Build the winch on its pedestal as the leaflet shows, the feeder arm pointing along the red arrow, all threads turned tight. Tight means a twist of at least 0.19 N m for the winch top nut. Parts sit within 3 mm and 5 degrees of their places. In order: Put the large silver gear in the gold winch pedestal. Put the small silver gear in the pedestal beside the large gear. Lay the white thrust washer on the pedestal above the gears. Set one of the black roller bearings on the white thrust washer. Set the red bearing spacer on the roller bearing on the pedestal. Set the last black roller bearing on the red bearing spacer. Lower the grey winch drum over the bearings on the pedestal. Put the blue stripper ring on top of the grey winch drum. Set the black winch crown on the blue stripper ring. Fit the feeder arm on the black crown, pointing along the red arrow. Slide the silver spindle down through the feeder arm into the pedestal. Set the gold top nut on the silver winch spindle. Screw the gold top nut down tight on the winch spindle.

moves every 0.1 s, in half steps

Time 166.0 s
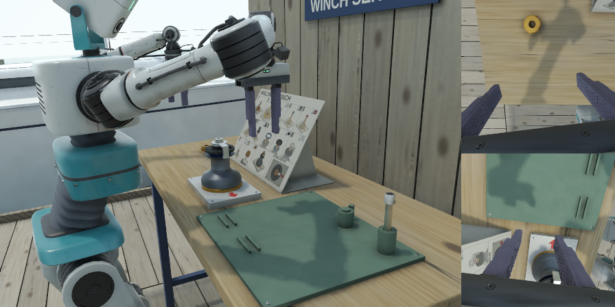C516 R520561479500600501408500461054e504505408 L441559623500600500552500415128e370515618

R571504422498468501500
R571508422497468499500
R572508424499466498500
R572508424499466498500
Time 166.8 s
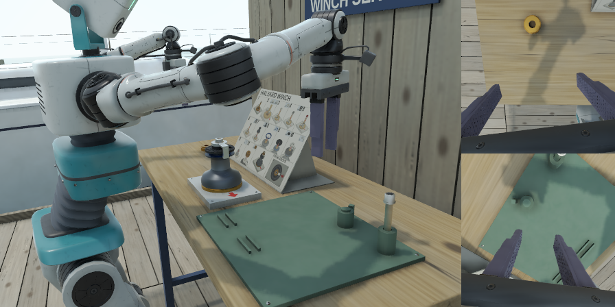C516 R551565445499600501437500422054e498514394 L441558623500600500552500415128e370515618

R571514425499468498500
R571516425499466498500
R571518425499466498500
R570522427499468498500
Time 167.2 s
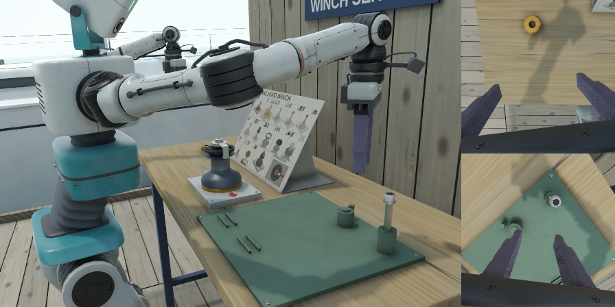C516 R566568427499600501458500409054e499516395 L441559623500600500552500415128e370515618

R566524432499470498500
R553526445498474497500
R535524466498482497500
R519514485499490498500
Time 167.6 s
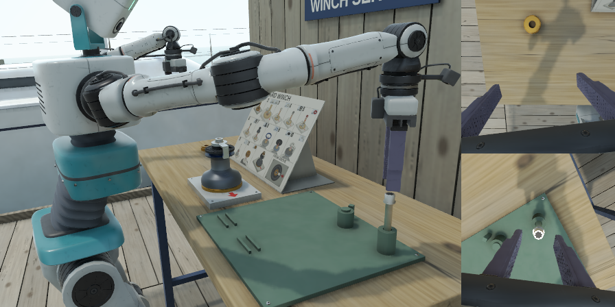C516 R575574417499600500473500404054e503517400 L442559623500600500552500415128e370515618

hold
R501500502
hold
R500504500499500498488
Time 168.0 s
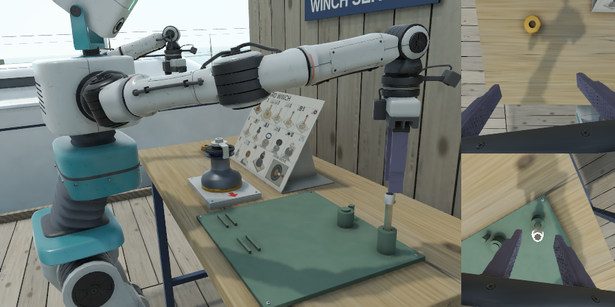C516 R575574417500600500474500403054e503517400 L441559623500600500552500415128e370515618

R498520501e495498492
R495536503
R496536500
R497528499
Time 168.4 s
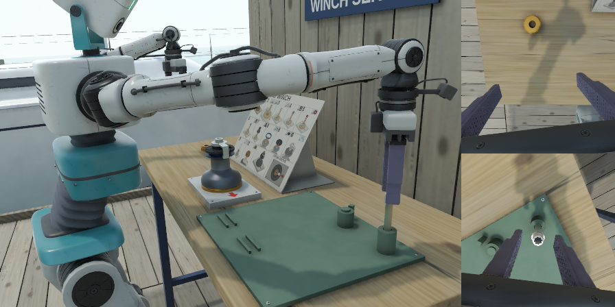C516 R575581417500600499474499403054e502518398 L442559623500600500552500415128e370515618

R500514500
hold
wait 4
R500500500500500500468
hold
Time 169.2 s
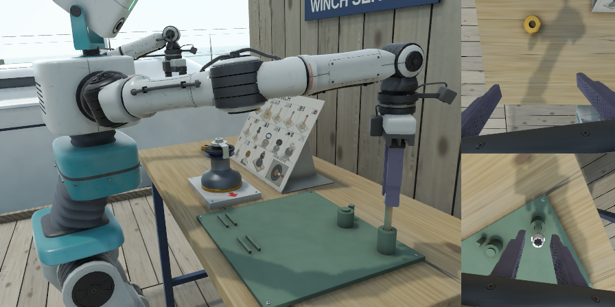C516 R575582417500600500474500403042e502519398 L441559623500600500552500415128e370515618

hold
hold
hold
hold
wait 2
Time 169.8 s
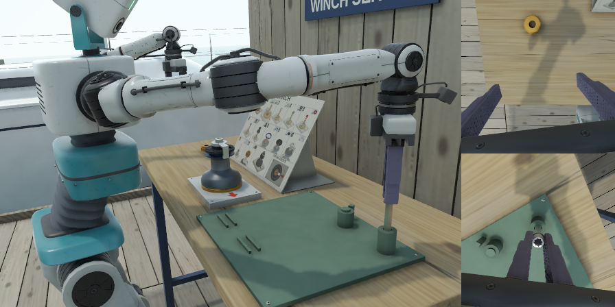C516 R575582417500600500474500403018e502519398 L441559623500600500552500415128e370515618

R500478500
R500454500
R499426503
R496410505
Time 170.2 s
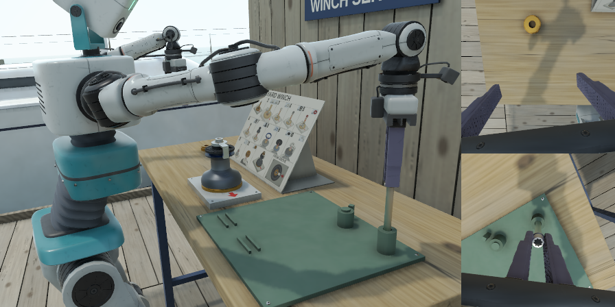C516 R575570417500600500474500403018e502516399 L442559623500600500552500415128e370515618

R486416519
R469436536
R448448556
R435454569
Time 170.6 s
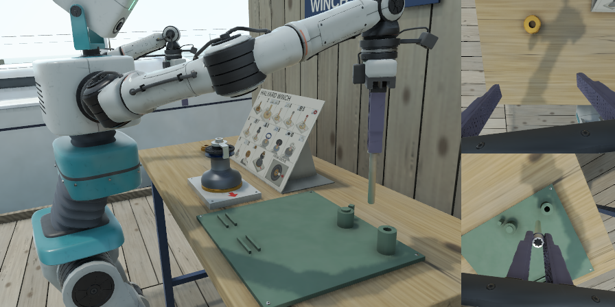C516 R566556427501600499474499403018e501511398 L442559623500600500552500415128e370515618

R429462578
R426466582
R426470582e494486499
R425472583e500484507
